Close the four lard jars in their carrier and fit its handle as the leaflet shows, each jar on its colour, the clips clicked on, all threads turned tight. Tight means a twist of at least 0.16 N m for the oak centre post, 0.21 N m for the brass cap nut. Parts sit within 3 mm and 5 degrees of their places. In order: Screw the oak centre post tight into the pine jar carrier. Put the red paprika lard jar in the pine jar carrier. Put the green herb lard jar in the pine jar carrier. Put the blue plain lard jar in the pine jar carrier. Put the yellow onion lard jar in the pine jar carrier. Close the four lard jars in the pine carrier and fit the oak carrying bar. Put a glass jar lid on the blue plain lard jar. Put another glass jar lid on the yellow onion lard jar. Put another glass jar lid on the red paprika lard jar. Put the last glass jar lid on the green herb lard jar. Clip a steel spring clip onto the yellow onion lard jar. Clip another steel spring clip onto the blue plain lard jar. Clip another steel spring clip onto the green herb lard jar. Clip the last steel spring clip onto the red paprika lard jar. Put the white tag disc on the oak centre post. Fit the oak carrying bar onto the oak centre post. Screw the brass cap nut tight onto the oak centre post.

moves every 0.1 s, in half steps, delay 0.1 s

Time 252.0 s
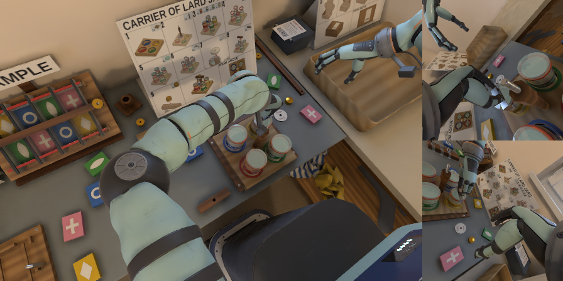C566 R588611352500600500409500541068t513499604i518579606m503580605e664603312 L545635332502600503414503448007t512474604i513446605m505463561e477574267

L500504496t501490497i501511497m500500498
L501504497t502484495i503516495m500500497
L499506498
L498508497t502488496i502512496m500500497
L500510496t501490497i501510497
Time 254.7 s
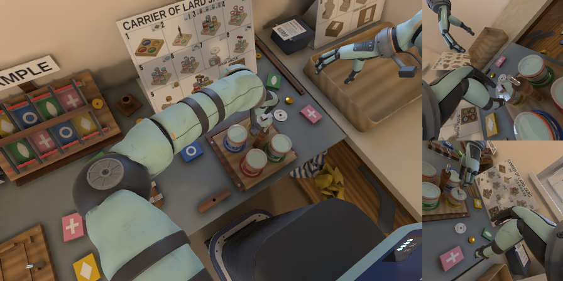C566 R588611352500600500409500541068t513499604i518579606m503580605e664603311 L538628328502600504415503448018t513482605i513439606m506464562e470569262

L404514454497498499500
L405514455
L405514455498500501500
L405514455
L405516455498498501500e466502437
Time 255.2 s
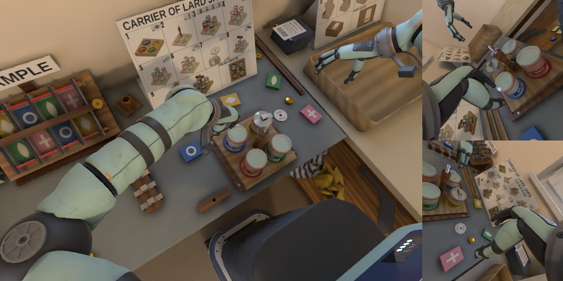C566 R588611352500600500409500541068t513499604i518579606m503580605e664603311 L512631317501600503415503447018t513482605i513439606m506464562e454571244

L405516455
L406514454497498502500
L406514454
L406514457
L406514457
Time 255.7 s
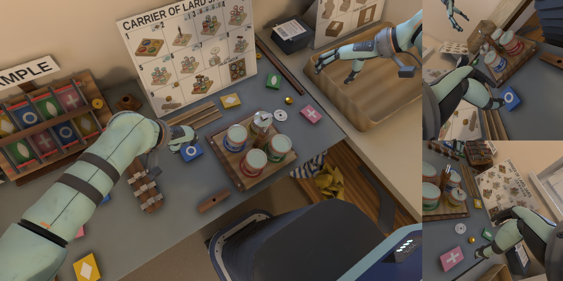C566 R588611352500600500409500541068t513499604i518579606m503580605e664603311 L485636305501600501416501446018t513482605i513439606m506464562e446572226

L407514456498498501500
L408516458e494500466
L417522460
L431530467498500501500
L460532480
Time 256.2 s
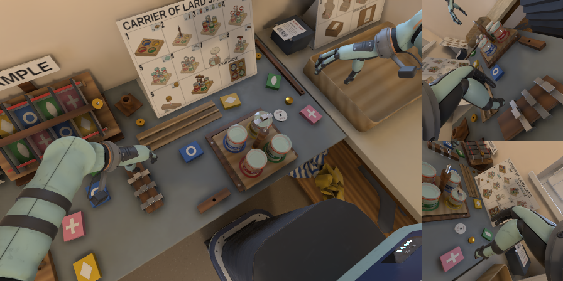C566 R588611351500600500409500541068t513499604i518579606m503580605e664603311 L460641293501600501416501445018t513482605i513439606m506464562e444574214

L486528492
L498516497499498503500
hold
hold
hold
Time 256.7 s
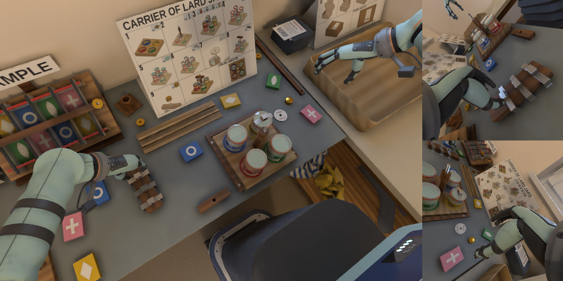C566 R588611352500600500409500541068t513499604i518579606m503580605e664603311 L454648291500600500417500445018t513482605i513439606m506464562e444577213

hold
hold
L503498501
hold
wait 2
L499504498
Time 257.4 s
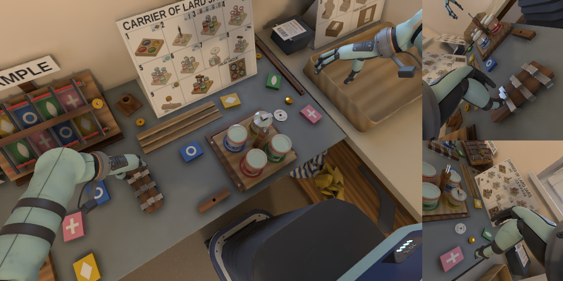C566 R588611352500600500409500541068t513499604i518579606m503580605e664603311 L454648291500600500417500445018t513482605i513439606m506464562e444577214

L499512498
L501514497
L501516497
L501518497
L501518497
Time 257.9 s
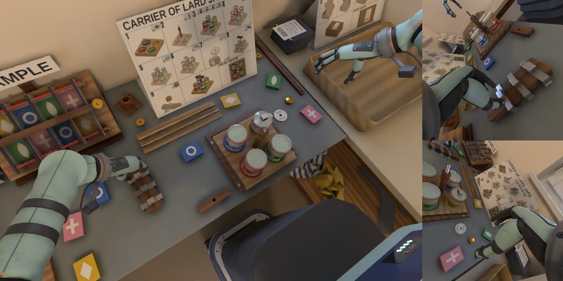C566 R588611351500600500409500541068t513499604i518579606m503580605e664603311 L454651291500600500417500445018t513482605i513439606m506464562e445580214

L501510497
hold
hold
Lt500496500i500503500
Lt500494500i500505500
Li500505500
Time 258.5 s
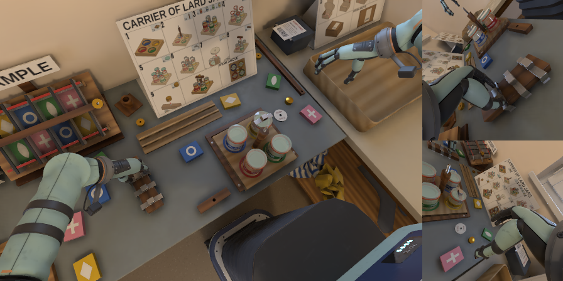C566 R588611351500600500409500541068t513499604i518579606m503580605e664603311 L454654291500600500417500445017t513481605i513440606m506464562e446582215

Lt500496499i500505499
Lt501482494i502518494m500500498
Lt500496499i500505499m499500500
Lt501485495i502515495m500500499
Lt503474488i505526487m500500497
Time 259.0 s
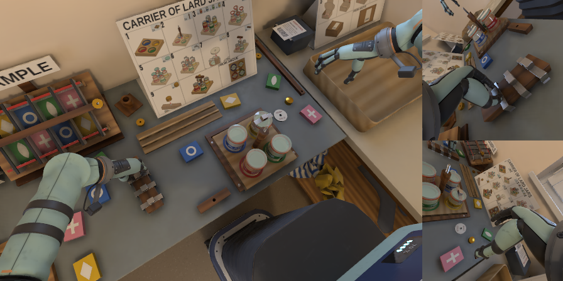C566 R588611351500600500409500541068t513499604i518579606m503580605e664603311 L454654291500600500417500445005t513474604i513447605m505464561e446582215

L502494499t504472487i506527486m500500497
L502478499t503476490i505524489m500500497
L502460499t503479492i504521491m500500497
L511440503t502484494i503516494
L529428508t501488496i502511496m500500497e491454501
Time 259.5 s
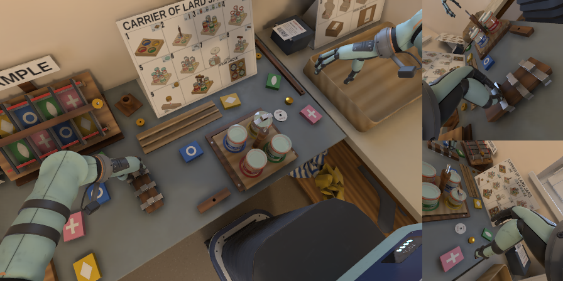C566 R588611352500600500409500541068t513499604i518579606m503580605e664603311 L454650291500600500417500445004t513473604i513449604m505463557e445579214

L555440520t501492498i501508498
L578458532499502498500t501495499i501506499m500500498
L589468534t500496499i500504499m500499498
L589472534t500497499i500503499m500499500
L592474535t500498499i500502499m500500502
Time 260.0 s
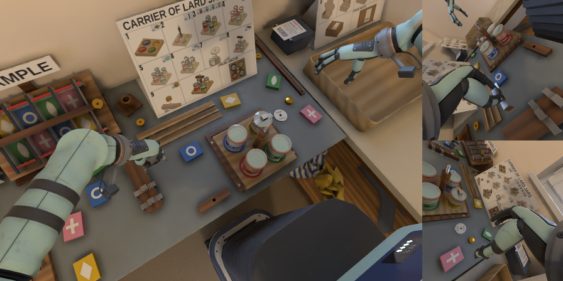C566 R588611352500600500409500541068t513499604i518579606m503580605e664603311 L470636297500600500416500445006t513474604i513448605m506463554e444571218

L592472535t500499500m500500503
L589472534500502500500t501497499i501504499e516486556
L589472534t501492498i501508498e520484560
L591472533t501485496i502514496m500500499e523488561
L590472532502502499500t502483494i503516494m500500498e528490560
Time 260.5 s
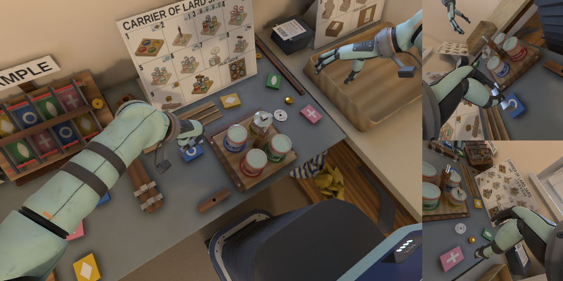C566 R588611352500600500409500541068t513499604i518579606m503580605e664603311 L495630308499600499416499446007t513474604i513448605m506463556e448568232

L588472533t501485495e531488563
L588474533t501489497i502512496m500500498
L582488530t500492498i500509497m500499498
L568502526t501494498i500507498
L542516514t501495499i500504499
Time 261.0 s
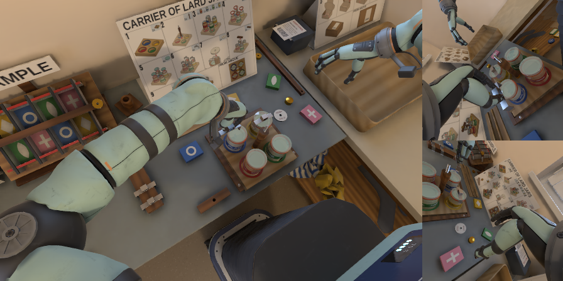C566 R588611352500600500409500541068t513499604i518579606m503580605e664603312 L520624318499600499415499447006t513474604i514448605m506463554e457565250

L514522503t501497499i500503499m500501501
L501516497502502499500i500502500m500501503
Lt500498500m500501504
hold
Lt500499500m500500503
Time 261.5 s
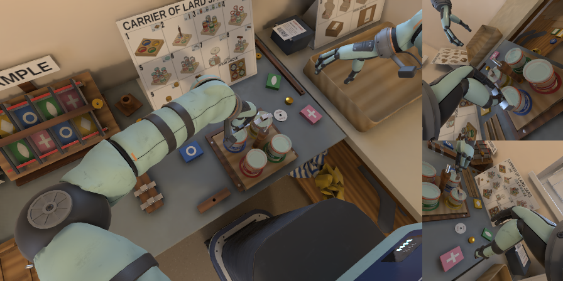C566 R588611352500600500409500541068t513499604i518579606m503580605e664603312 L525629320500600500415500447007t513474604i513447606m506463555e461568254

Li500502499
Li500501499m500500502
Lt500499500m500500502
L497496495i500501500
Lt500497500i500502500
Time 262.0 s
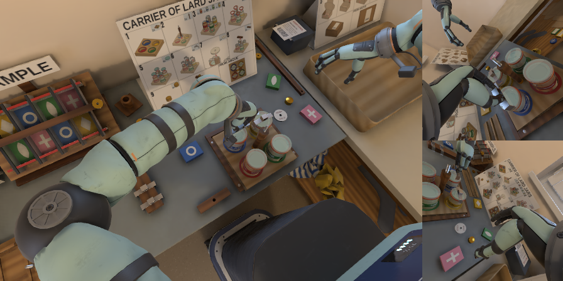C566 R588611352500600500409500541068t513499604i518579606m503580605e664603311 L525629320500600500415500447008t513475605i513447605m506463559e461568254

Lt500496499i501504499
Lm500500499
hold
L500500496t500498500i500502500
L501504494504502500500m500500501
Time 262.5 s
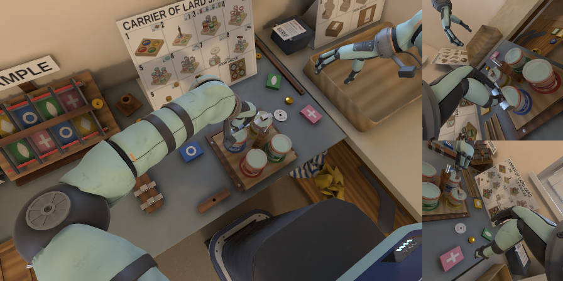C566 R588611352500600500409500541068t513499604i518579606m503580605e664603311 L525628320500600500415500447007t513475605i513447605m506463559e461568253

L501510494506504501500
L501516494506504501500
L501520497
L501522497t500498499m499500501
L501516497
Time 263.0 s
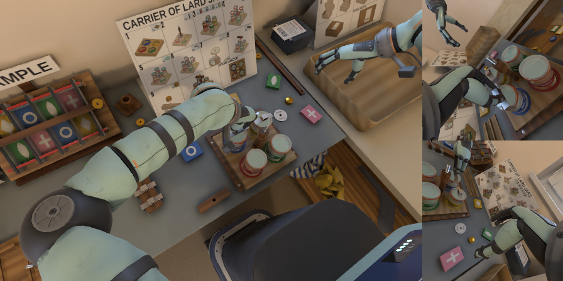C566 R588611352500600500409500541068t513499604i518579606m503580605e664603311 L525633319499600503414501449007t513475605i513447606m506463560e461571253

hold
L498500497501500502500
hold
hold
L501500497
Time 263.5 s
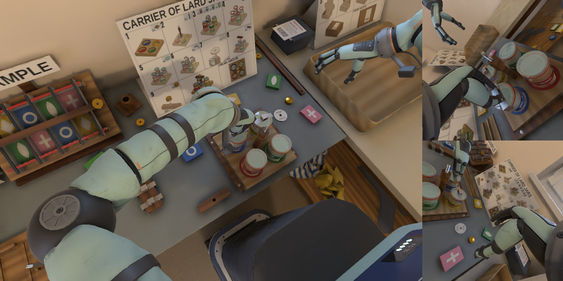C566 R588611352500600500409500541068t513499604i518579606m503580605e664603311 L525635319499600504414501450007t513475604i513447606m505463561e461573253

L501504497
L498504497
L498506497
L498508497
L498512497
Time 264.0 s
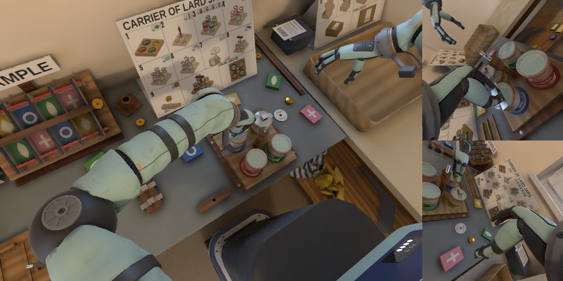C566 R588611351500600500409500541068t513499604i518579606m503580605e664603311 L525636320499600504414501449007t513475604i513447606m505463561e461573253

L498514497
L498518497
hold
hold
L498506497t500499500i500501500
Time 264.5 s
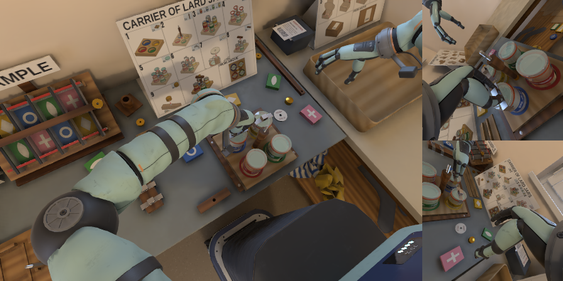C566 R588611351500600500409500541068t513499604i518579606m503580605e664603312 L526636320499600504414501449007t512475604i513447605m505463561e461574253

L498496497
Lt500501500i500499500
L500496496t500502500i500499500
Lt500503500i500498500
Lt500503500i500497500
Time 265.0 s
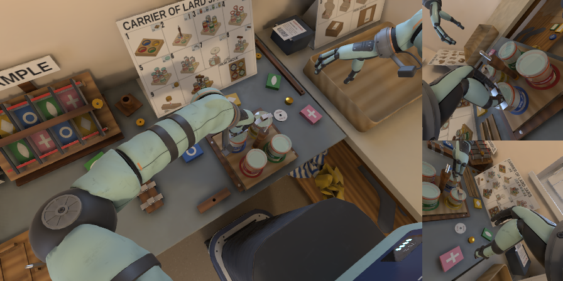C566 R588611352500600500409500541068t513499604i518579606m503580605e664603312 L525636319499600503414501450009t512476604i513446606m505463561e461573253

Lt500504500i500495500
Lm500500501
hold
L499492498t501502500i500498500m500500501
L499476498
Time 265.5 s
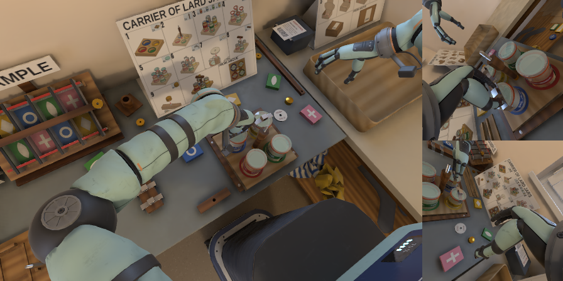C566 R588611352500600500409500541068t513499604i518579606m503580605e664603311 L525636319499600503414501450016t512480604i513441606m505463562e461573253

L493460493
L468462478
L440472464499498498500e462476453
L422492454
L414510447497498499500
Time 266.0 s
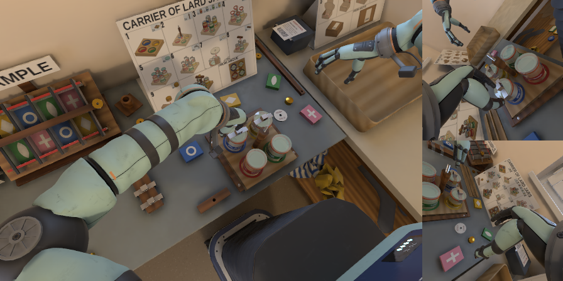C566 R588611352500600500409500541068t513499604i518579606m503580605e664603311 L516628314499600504414501449017t513481604i513440606m505463562e456568247

L411518447
L409520448497498499500
L411520447
L412520448498498501500
L412518448498498501500
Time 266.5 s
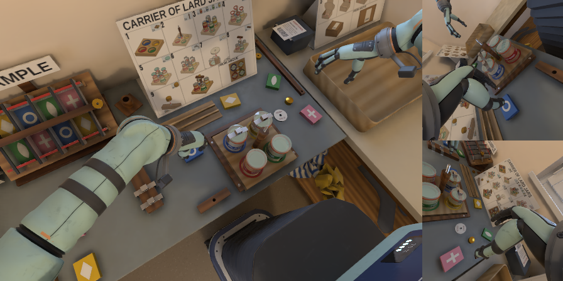C566 R588611352500600500409500541068t513499604i518579606m503580605e664603311 L491634300500600502415501447017t513481604i513440606m505463562e446570226

L411518447497498499500
L412520448497496499500e493496446
L415520449
L422526454498498501500
L437532461
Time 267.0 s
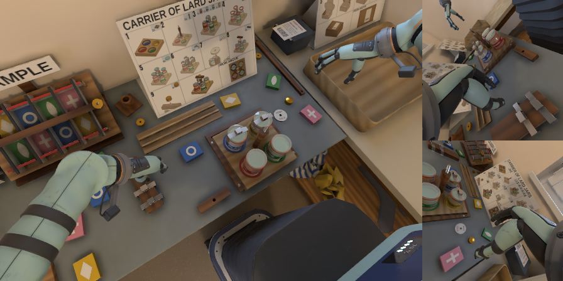C566 R588611351500600500409500541068t513499604i518579606m503580605e664603311 L467640286500600501416501445017t513481604i513440606m505463562e443570209

L463534478
L486530492
L498516497498500501500
hold
hold
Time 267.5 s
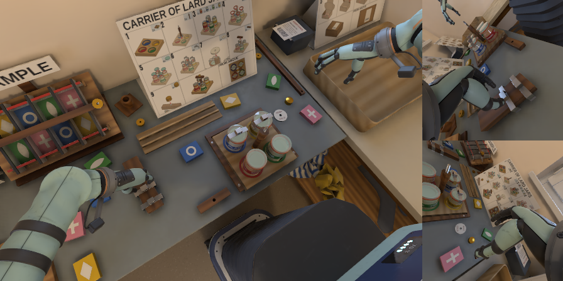C566 R588611352500600500409500541068t513499604i518579606m503580605e664603311 L460648282500600500417500445017t513481604i513440606m505463562e443574205

hold
hold
hold
L503498501
hold
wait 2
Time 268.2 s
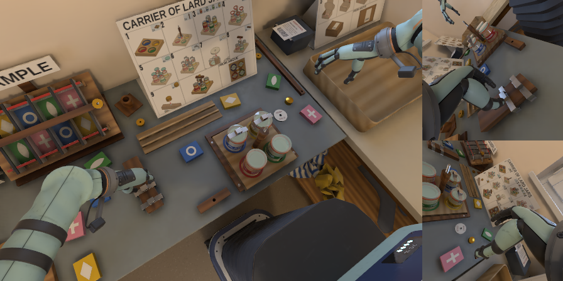C566 R588611352500600500409500541068t513499604i518579606m503580605e664603311 L460648282500600500417500445017t513481604i513440606m505463562e443574206

L501504497
L499510498
L499514498
L501516497
L501518497
